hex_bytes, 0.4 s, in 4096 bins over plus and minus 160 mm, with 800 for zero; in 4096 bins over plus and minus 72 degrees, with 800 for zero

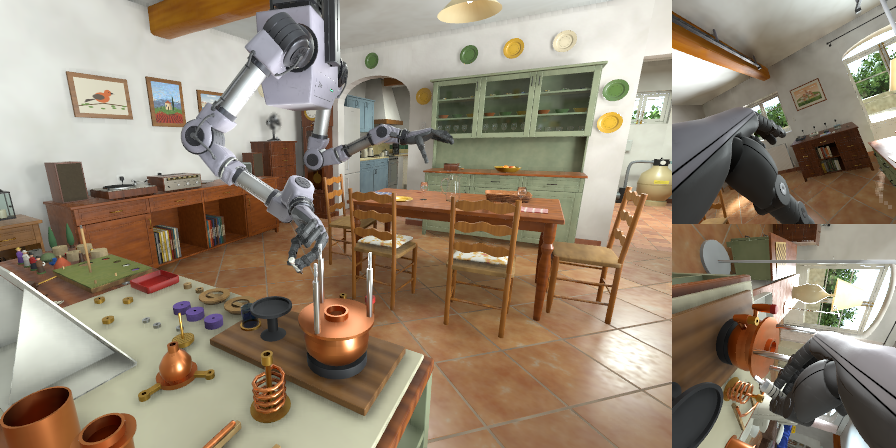R -89 259 686, -41 58 -70, 87 3 -48, 8, tips 15 32 125, 21 56 125, 5 55 126, -12 42 56, -28 39 51. L 398 41 1300, 56 71 -43, -76 65 8, 96, tips 15 12 123, 26 -105 124, 5 -106 125, -16 -106 122, -40 -102 103. Base. Camera 467, 0 25 97, 100 1 0

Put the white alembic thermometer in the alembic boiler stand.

78CA0B65B81C630800FFF800800800800800800800800800800800800800800800800800800800800800000800800800800800800800800800800800800800800800800800800
